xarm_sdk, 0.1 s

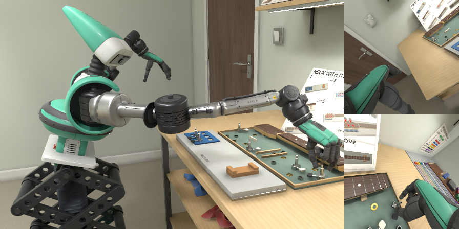R 705 -562 49, 1 0 -100, 61 -79 1, 11, tips 15 29 124, 15 65 126, 6 44 74, -10 40 66, -21 39 59. L 403 230 224, 0 0 -100, -100 0 0, 96, tips 15 12 123, 21 -106 124, 4 -106 125, -13 -107 122, -28 -104 102. Base. Camera 88 -1277 432, 24 94 -25, 97 -26 -5
right.set_servo_cartesian([704.5, -562.4, 48.7, 179.5, -0.3, 37.5])
right.set_gripper_position(95)
right.move_thumb(15.4, 29.0, 124.2)
right.move_index(15.4, 65.2, 125.6)
right.move_middle(5.8, 44.1, 74.4)
right.move_ring(-9.5, 40.0, 66.1)
right.move_little(-21.5, 39.4, 59.2)
left.set_servo_cartesian([403.3, 230.2, 223.9, -180.0, 0.2, -89.9])
left.set_gripper_position(850)
left.move_thumb(15.1, 12.0, 123.1)
left.move_index(21.1, -105.7, 124.2)
left.move_middle(4.0, -106.2, 125.3)
left.move_ring(-12.5, -106.9, 121.5)
left.move_little(-28.1, -104.4, 102.2)
base.move(0.0, 0.0, 0.0)

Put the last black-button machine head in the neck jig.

right.set_servo_cartesian([704.4, -562.6, 41.5, 179.4, -0.4, 37.5])
right.set_gripper_position(39)
right.move_thumb(15.3, 32.7, 124.2)
right.move_index(15.4, 59.6, 125.6)
right.move_middle(6.2, 44.1, 73.8)
right.move_ring(-9.6, 39.8, 65.4)
right.move_little(-21.2, 39.5, 58.4)
left.set_servo_cartesian([403.1, 230.2, 224.2, -180.0, 0.2, -89.9])
base.move(0.1, 0.0, 0.0)
